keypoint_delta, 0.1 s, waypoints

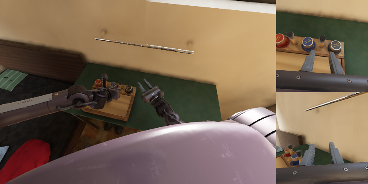R 25 539 388, -55 -9 83, 83 0 55, 34. L -138 543 346, 13 70 70, 98 0 -19, 33. Base. Camera 724, 0 86 51, 100 0 0

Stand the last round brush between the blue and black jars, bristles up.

R501501501500499500500499500 L499496499501502499501502499 B500500500
